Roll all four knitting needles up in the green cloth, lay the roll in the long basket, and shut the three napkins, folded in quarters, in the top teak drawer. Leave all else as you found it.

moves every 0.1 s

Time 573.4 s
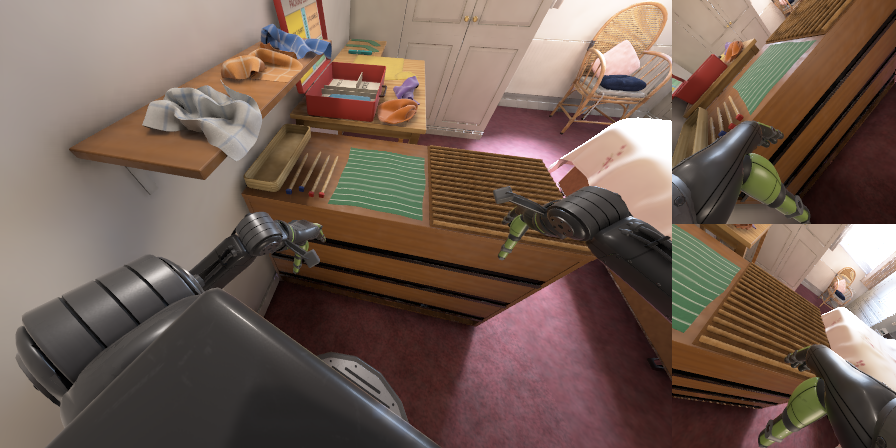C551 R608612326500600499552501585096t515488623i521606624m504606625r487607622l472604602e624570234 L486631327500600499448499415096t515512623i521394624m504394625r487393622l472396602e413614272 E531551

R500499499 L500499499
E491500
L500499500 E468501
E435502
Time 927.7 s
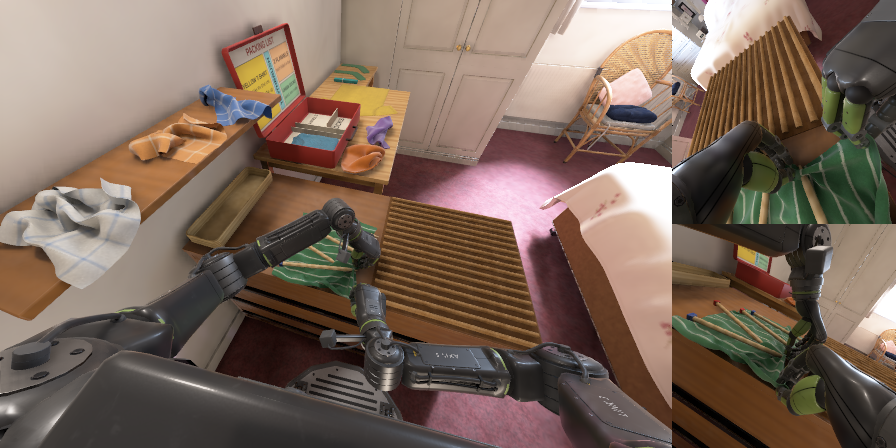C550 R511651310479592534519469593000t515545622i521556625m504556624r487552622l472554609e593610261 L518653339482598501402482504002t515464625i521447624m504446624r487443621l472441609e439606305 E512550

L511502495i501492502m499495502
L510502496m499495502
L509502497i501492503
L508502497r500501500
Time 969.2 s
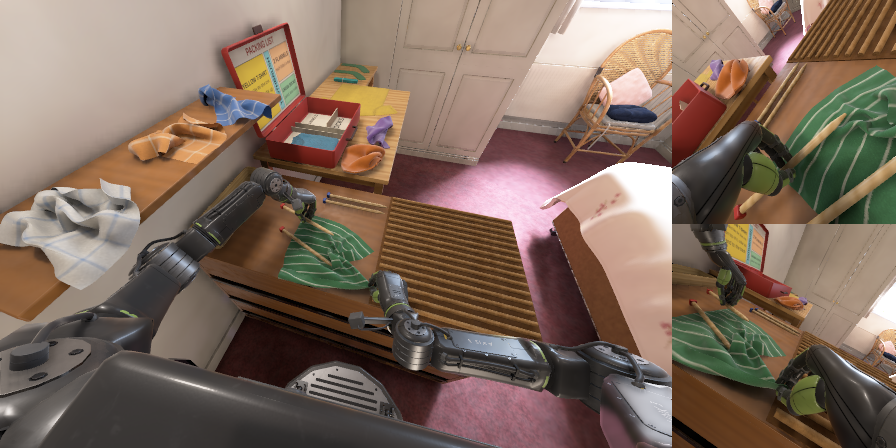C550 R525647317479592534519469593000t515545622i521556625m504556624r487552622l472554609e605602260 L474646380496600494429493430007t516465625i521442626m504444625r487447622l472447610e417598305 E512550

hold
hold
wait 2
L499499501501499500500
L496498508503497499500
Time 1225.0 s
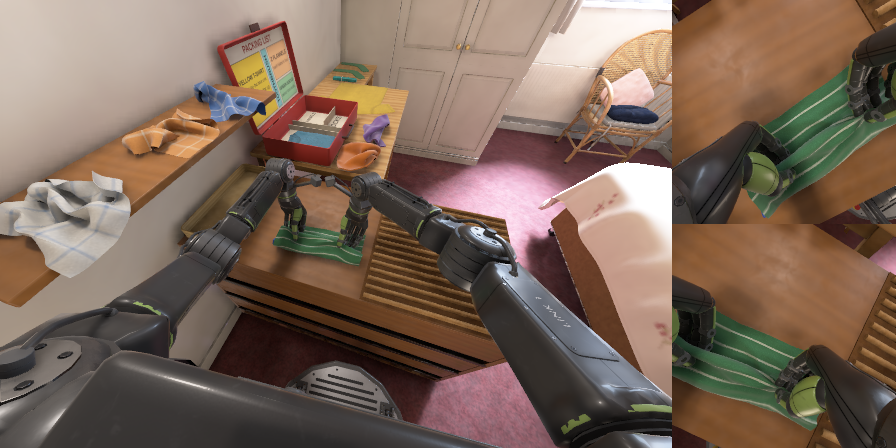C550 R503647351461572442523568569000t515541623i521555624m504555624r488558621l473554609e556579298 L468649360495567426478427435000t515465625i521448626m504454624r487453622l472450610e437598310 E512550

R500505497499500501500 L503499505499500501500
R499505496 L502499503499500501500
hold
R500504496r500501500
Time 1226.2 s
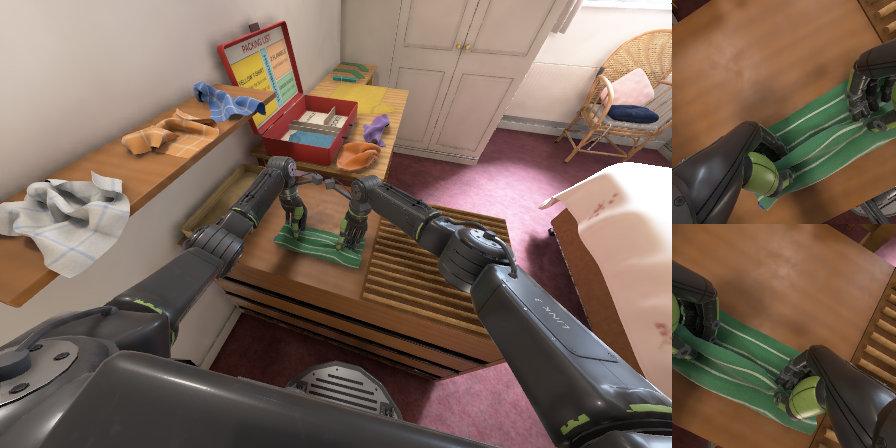C550 R502649350460571442523569569011t515534624i521560625m504560625r488562621l472562609e557580297 L468648361495566425479426436007t515465624i521443626m504443625r487444621l471440610e439596311 E512550

R500496497t500494500i500505500m499506500r500504500l500506500 L500497497t500505501i500493500m500492500l501494499
R500496497t500495500i500504500m500505500r500504500l500505500 L500497497t500506500i500494500m500493500r500492500l501494500
R500496498t500496500i500504500r500504500l500505500 L500496498t500504500i500496500l501494500
R501496500 L501496500501500499500m500497500r500496500
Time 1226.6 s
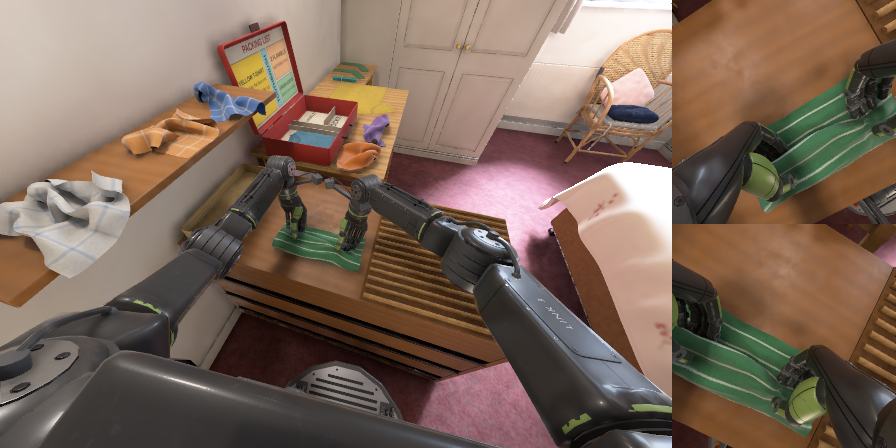C550 R502648349460571442523569569023t515528624i521566625m504566625r488566621l473568609e558580297 L468647360495566425479426436022t515472624i521435626m504435625r487434621l473432609e438596311 E512550

R502496502501500499500t500497500i500503500m500502500r500503500l500503500 L502496502502500499500t500503500i500497500m500497500r500497500l500497500
R502496505503499499500m500502500 L502496505504500499500
R503495506505499499500t500497500i500502500m500503500r500502500l500502500 L503495507506500498500t500503500i500497500m500497500r500497500l500497500
R503495505506500498500 L503495506508500498500
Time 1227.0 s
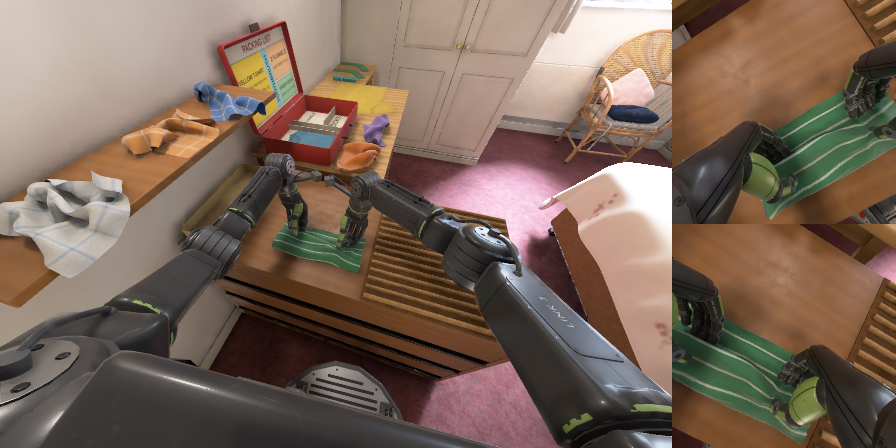C550 R503646352462575445524565572028t515525624i521568625m504569625r488569621l473571609e558579297 L469646363497571430477431431028t515475624i521431626m504431625r487431621l473429609e437596311 E512550

R503494504507501498500t500496500i500504500m500504500r500504500l500504500 L503495504508500498500t500504500i500496500m500496500r500496500l500496500
R502492503508500497500 L502493503510500497500
R502491501510500496500t501495500i500505500m500504500r500505500l500505500 L501491501512499496500t500505500i500496500m500496500r500496500l500496500
R501489499512500496500 L500489500514499495500l500497500
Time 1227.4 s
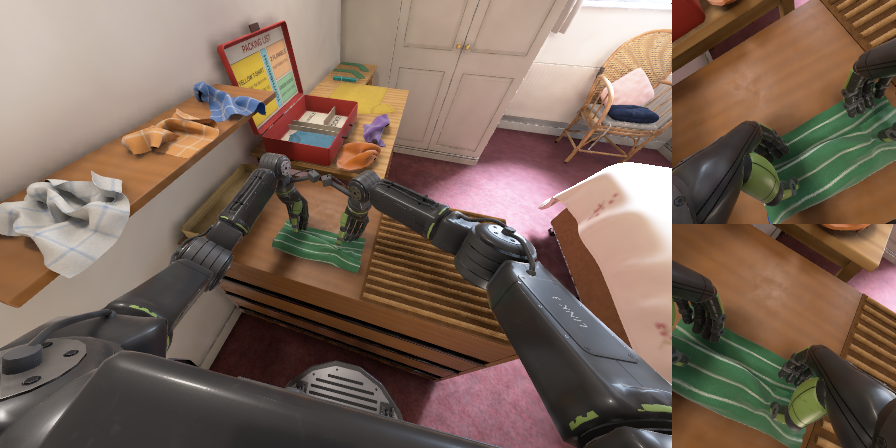C550 R504644354466583456527553580038t515521624i521573625m504573625r488574621l473576609e563578297 L470644365501582443474445421037t515479624i521427626m504427625r487426621l472425609e432600307 E512550

R500488499514500496500t500495500i500504500m500504500r500504500l500504500e518492500 L500487499515500495500t500505500i500496500m500496500r500496500l500495500
R500489499512500497500 L500488498514500495500
R501491498509500497500 L500491498511500496500
R501495498505500498500m500501500 L500495499
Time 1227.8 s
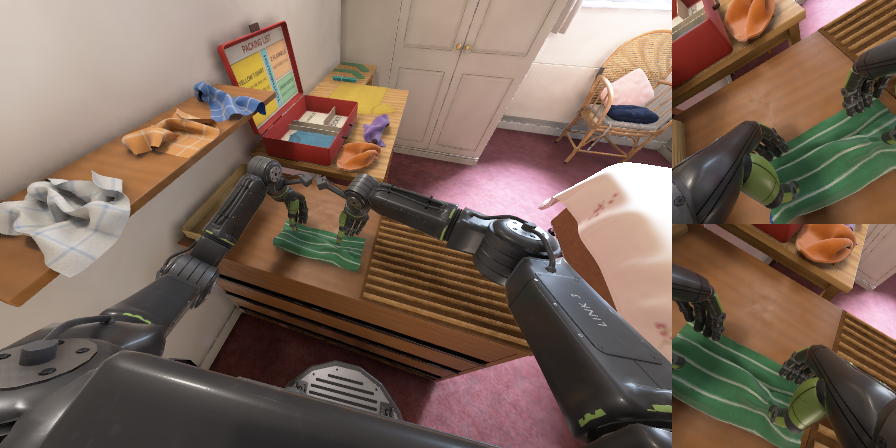C550 R504640355471591471529538588045t515517624i521576625m504576625r488577621l473579609e570575298 L470640366506591459471462412044t515483624i521424626m504424625r487423621l472421609e425605300 E512550

R500498499
L501499499500500500500
hold
hold
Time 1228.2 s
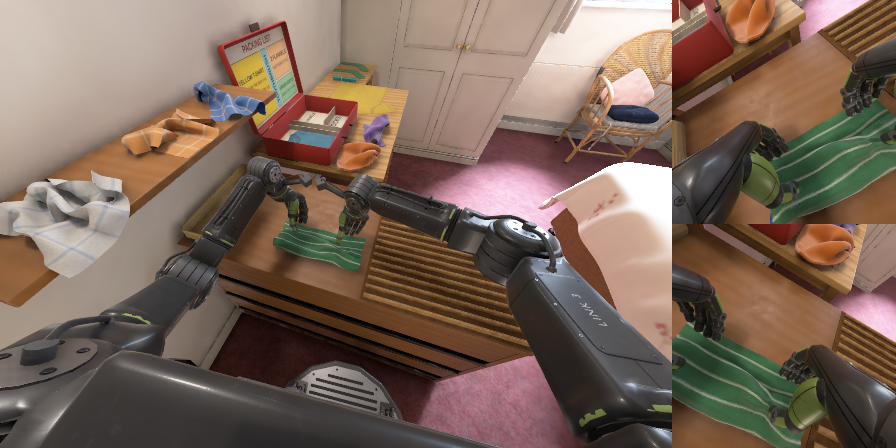C550 R504640355471591471529538588045t515517624i521576625m504577625r488577621l473579609e570575297 L470640366507591459471462412044t515483624i521424626m504424625r487423621l472420609e425606300 E512550

hold
hold
R500498496503500499500t500499500i500502500m500501500r500502500l500502500 L500498496503500499500t500502500i500498500m500498500r501498500l500499500
R499497492507500498500t500497500i500503500m500503500r500503500l500503500 L499497492507500498500t500503500i500497500m500497500r501497500l500497500
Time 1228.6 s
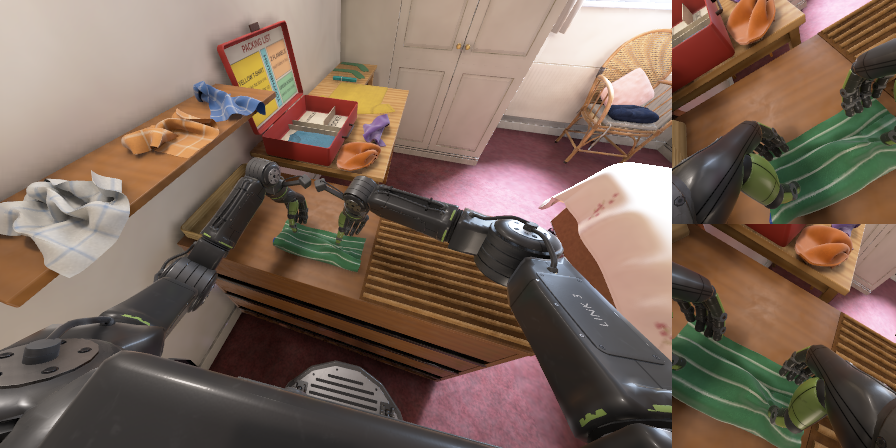C550 R503640354472592474530535589046t515516624i521578625m504577625r488578621l473580609e570575297 L470640365508592462470466411046t515484624i521423626m504422625r488422621l472420609e424606299 E512550

R497497488509500498500 L497497489509500497500r500497500
R497497487510500497500t500497500i500503500m500503500r500503500l500503500 L496496487510500497500t500503500i500497500m500497500r500497500l500497500
R496497486511500496500 L496497487511500497500
R496497486512500496500t500497500i500503500m500502500r500502500l500502500 L496497487512500496500t501503500i500497500m500497500r500498500l500498500
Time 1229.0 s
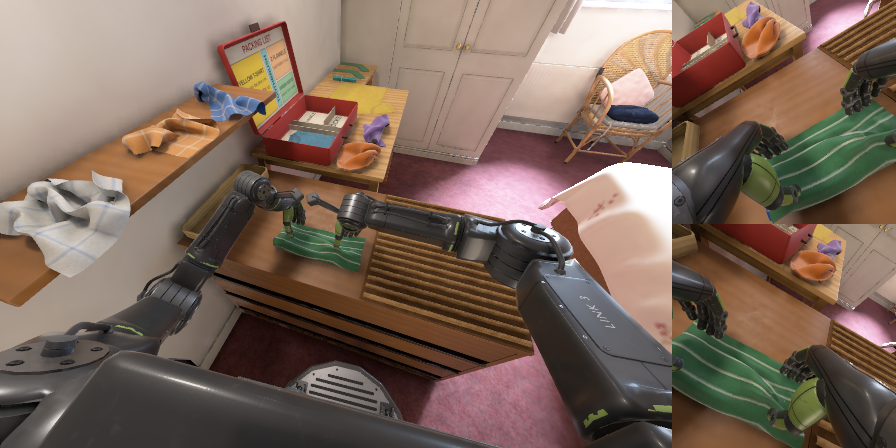C550 R502639350476597489531518593053t515513624i521581625m504581625r488581621l473584609e574575297 L468639361512597477469482407053t514487624i521419626m504419625r488419621l472416609e417611290 E512550

R497498486511500496500 L497498486511500496500
R497499487511500496500r500501500e500500500 L497498486511500496500m500499500r500499500
R497501487512500496500 L497500487512500496500
R496503486512499496500 L496503487512500496500
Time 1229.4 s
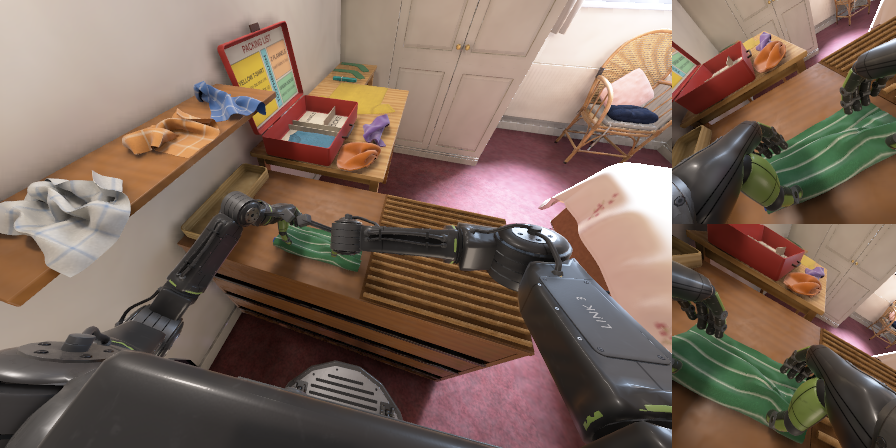C550 R501639345482598507532499595056t515511624i521582625m504582625r488582621l473585609e574576296 L467639356518598495469501405056t515489624i521418626m504418625r488418621l472415609e411615277 E512550

R496507486512499496500 L496507487513500496500
R496509487512500496500 L497509487512500496500
R497510489510500497500 L497510489510500497500
R498510492508500498500i500499500 L498509492508500498500
